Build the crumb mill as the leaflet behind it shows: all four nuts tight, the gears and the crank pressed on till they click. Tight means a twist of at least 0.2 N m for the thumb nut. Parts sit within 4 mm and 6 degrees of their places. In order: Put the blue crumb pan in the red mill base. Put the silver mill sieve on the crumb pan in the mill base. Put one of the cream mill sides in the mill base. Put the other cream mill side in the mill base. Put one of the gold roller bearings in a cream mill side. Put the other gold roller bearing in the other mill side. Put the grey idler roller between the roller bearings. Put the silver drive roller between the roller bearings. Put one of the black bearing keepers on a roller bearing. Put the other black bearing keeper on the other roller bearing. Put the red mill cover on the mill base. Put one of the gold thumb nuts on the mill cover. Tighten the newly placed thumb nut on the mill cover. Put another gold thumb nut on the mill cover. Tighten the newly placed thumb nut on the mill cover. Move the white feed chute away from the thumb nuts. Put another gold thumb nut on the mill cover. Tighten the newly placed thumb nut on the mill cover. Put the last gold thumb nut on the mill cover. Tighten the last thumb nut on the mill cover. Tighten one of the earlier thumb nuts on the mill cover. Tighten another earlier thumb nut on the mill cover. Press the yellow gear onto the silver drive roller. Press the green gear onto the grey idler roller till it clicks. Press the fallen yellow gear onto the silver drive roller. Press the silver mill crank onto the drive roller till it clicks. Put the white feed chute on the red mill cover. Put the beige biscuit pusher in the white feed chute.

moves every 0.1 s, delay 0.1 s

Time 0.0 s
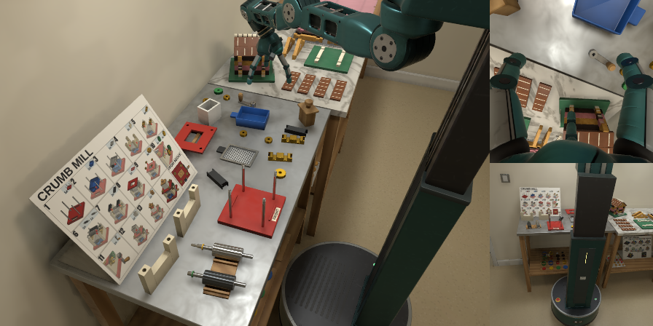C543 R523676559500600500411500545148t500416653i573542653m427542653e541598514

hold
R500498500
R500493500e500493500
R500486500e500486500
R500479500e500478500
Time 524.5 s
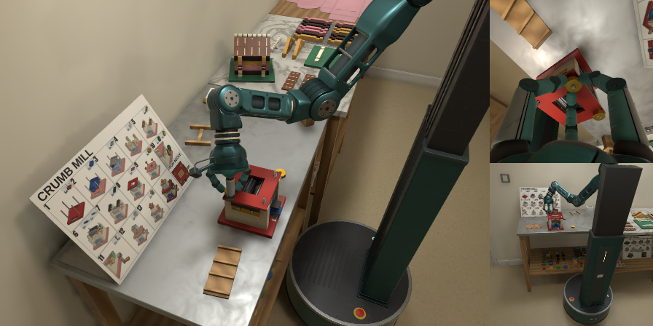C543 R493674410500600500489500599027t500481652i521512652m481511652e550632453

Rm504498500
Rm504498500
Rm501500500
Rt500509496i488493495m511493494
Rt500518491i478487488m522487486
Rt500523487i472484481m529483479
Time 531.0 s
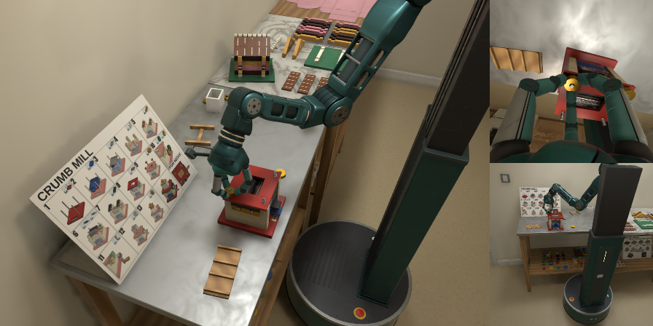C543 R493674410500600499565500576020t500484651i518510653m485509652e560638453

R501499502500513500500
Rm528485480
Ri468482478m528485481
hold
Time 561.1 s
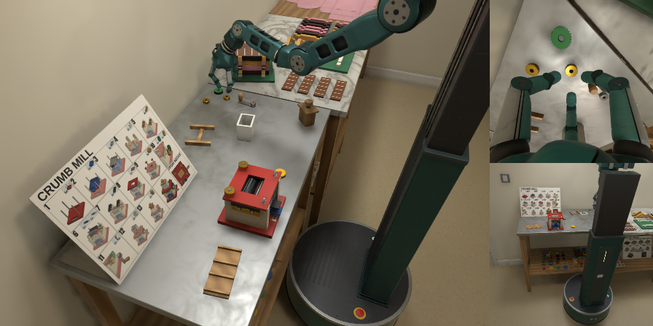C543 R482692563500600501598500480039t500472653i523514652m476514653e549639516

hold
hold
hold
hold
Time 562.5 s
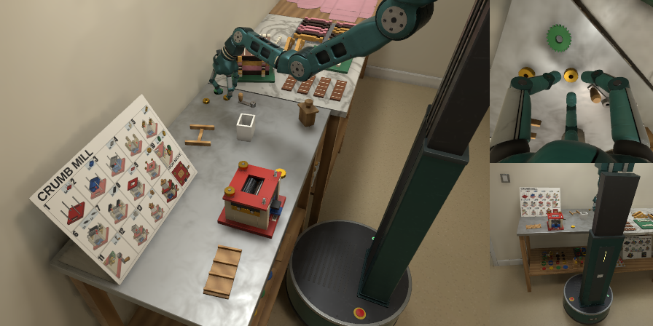C543 R483699563500600499598500480039t500472653i523514652m476514653e550641516

R500514500
R500510500
R500506500
hold
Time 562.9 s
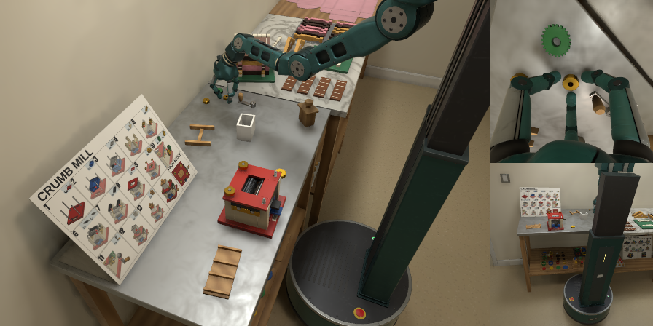C543 R483703563500600500598500480039t500472653i523514652m476514653e549641516

hold
Rt500503500i498499500m503498500
Rt500505500i496498500m505497500
Rt500505500
Rt500505500i496498500m505497500
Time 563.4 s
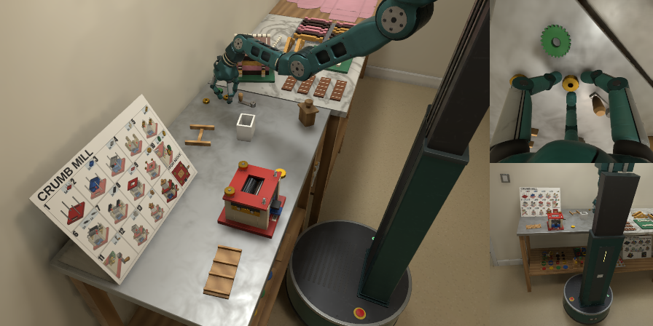C543 R483703563499600500598500480032t500476653i521512652m479512653e549641516

Rt500505500i496498500m505497500
Rt500505500i496498500m505497500
Rt500501500i498499500m505497500
Rt500503498i497498498m503498498
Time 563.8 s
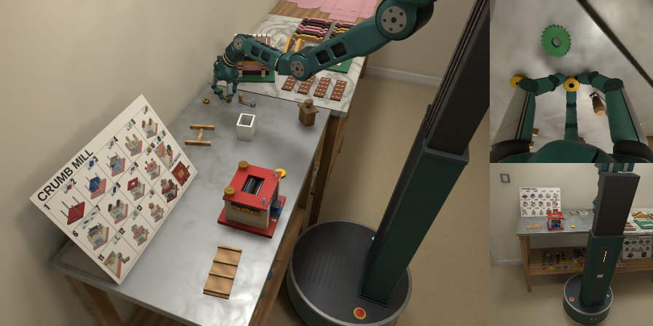C543 R483703563499600500598501480024t500480653i518511653m484509653e549641516

Rt500506497i492496496m507496496
Rt500510495i489493494m511494493
hold
hold
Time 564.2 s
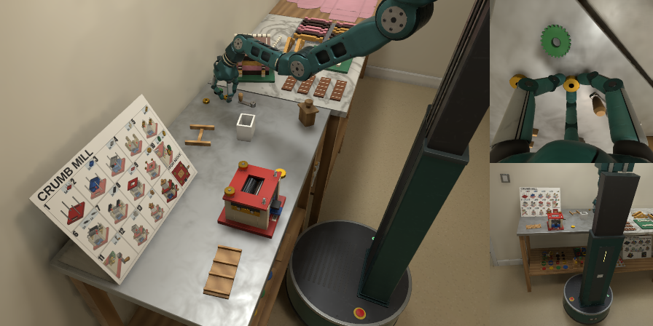C543 R483703563500600500598500480022t500481652i518510652m485509652e549641516

Rt500509497m510494495
R500497500
R500496500
R500497500
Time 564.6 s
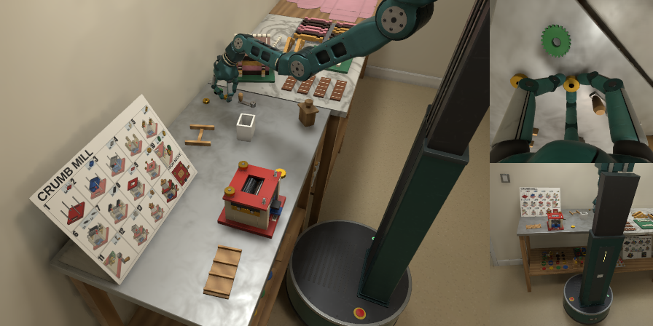C543 R482702563499600500598501480022t500481652i518510652m485509652e550641516

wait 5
R500499500
hold
hold
hold
R500498500
R500493500e500494499
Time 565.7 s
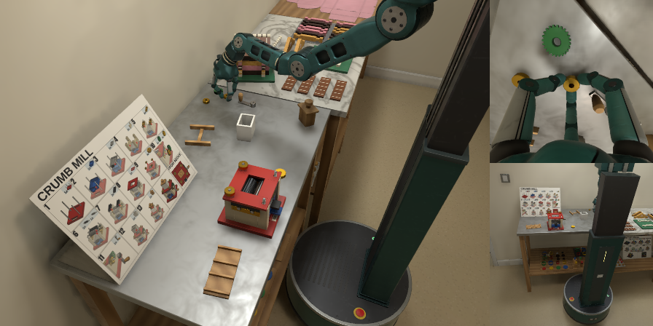C543 R483702563499600500598500480022t500481652i518510652m485509652e550641516

R501486500e500486499
R501479500e500481499
R500474499e500480499
R500476499e500480499
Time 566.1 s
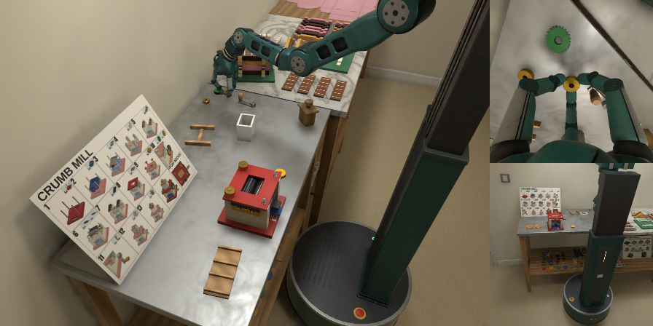C543 R483695563499600500598500480022t500481652i518510652m485509652e550634516

R500479500e500480499
R500481500e500480500
R500481501e500480500
R500481500e500480500
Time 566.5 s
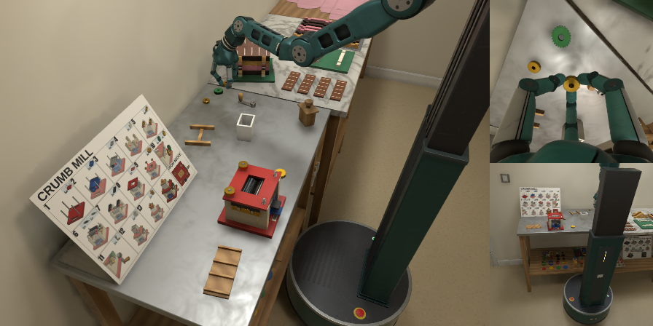C543 R483685563499600500598500480022t500481652i518510652m485509652e550625516

R500480500e500480499
R500479500t500509496i490493495e500480499
R500480500i490493495e500480499
R500482500i490493495e500480499
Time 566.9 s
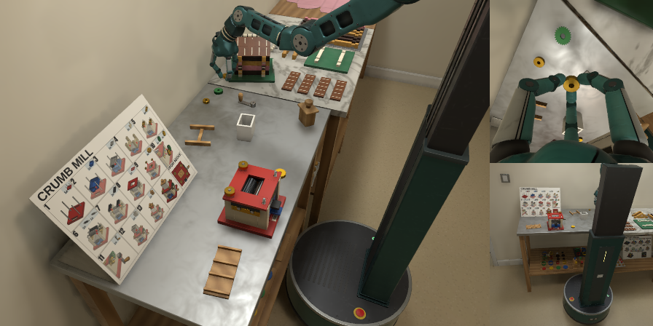C543 R483677563499600500598501480022t500481652i518510652m485509652e550617516

R500486500i490493495e500480499
R500493500i490493495e500488500
Ri490492495e500496499
Ri490492495m510495496
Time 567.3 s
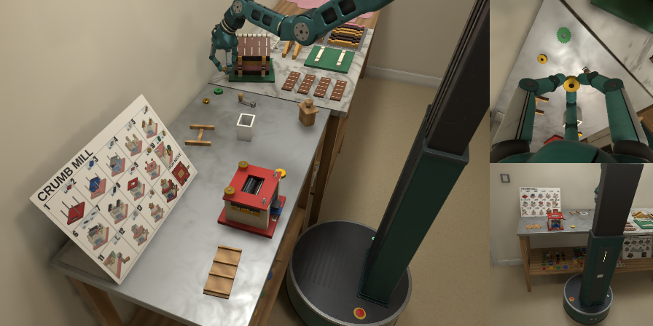C543 R483672563499600500598500480022t500481652i518510652m485509652e550611516

Ri490492495
Ri490493495
Ri490493495m510494495
R500497498500497500500i490493495
